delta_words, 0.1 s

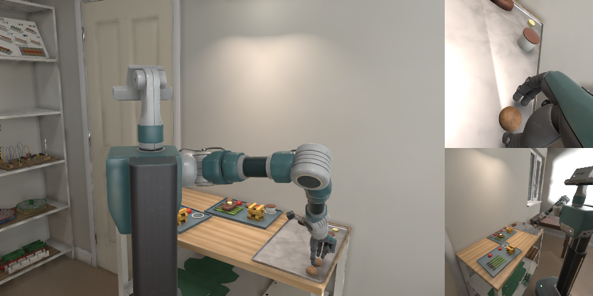R 371 659 1114, -4 100 1, 64 2 77, 50, tips 14 14 125, 24 79 126, 6 79 125, -10 40 66, -21 39 60. Base. Camera 691, 1 22 98, 100 -3 0

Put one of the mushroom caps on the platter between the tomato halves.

R down 5 close 1t500500500i500499500m500500500r500500500l500500500 B500500500
